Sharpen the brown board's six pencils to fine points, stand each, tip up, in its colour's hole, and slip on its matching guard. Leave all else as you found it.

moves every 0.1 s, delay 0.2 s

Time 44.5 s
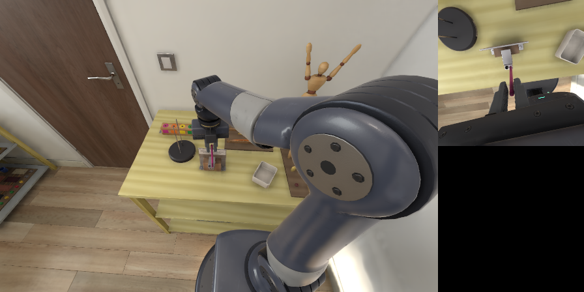C550 R494613340501600500592499539014e531525271 E504550

R501499500500440500500
R501499499500440500500
R501500499500441500500
R500499500500442500500
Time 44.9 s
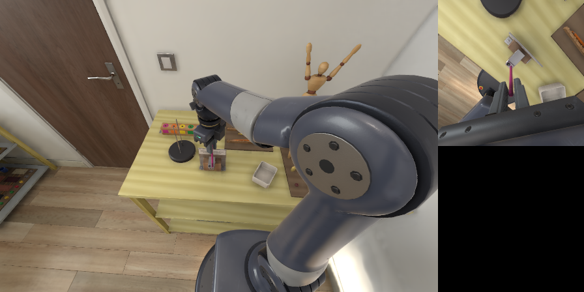C550 R494614340501600500536500593014e531525271 E504550

R500499500500441500500
R501500500500440500500
R501500499500441500500
R501499499500441500500
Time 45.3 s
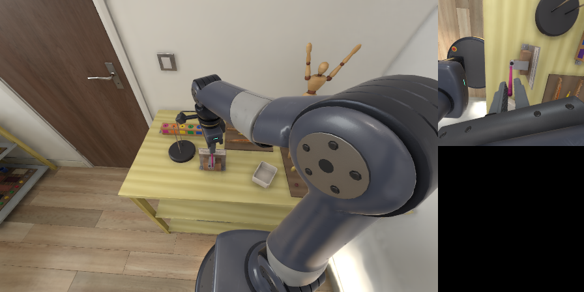C550 R494614340501600500440501580014e531525271 E504550

R501499500500441500500
R501499500500440500500
R501500500500444500486
R501500499500464500500
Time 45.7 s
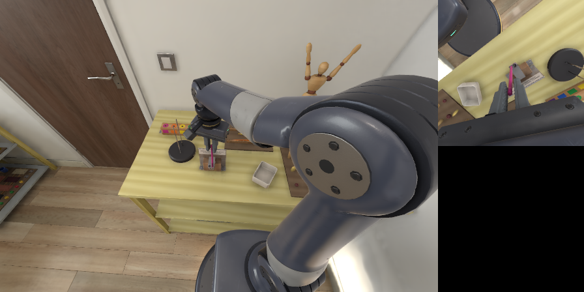C550 R494613340501600500401501516014e531525271 E504550

R501500499500488500500
hold
R501500500500504500500
R501500500500525500500
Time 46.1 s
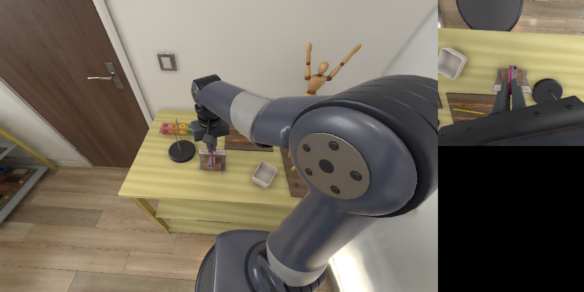C550 R494613340501600500404501473006e531525271 E504550

R501501500500548500500
R501501500500558500500
R501501500500559500500
R501501500500559500500
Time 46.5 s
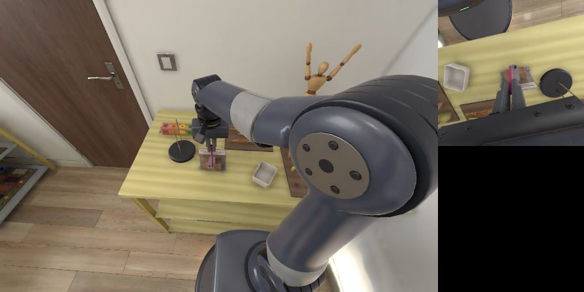C550 R494613340501600500402501521006e531525271 E504550

R501501499500561500500
R501501499500561500500
R501501499500559499500
R501501500500560499500
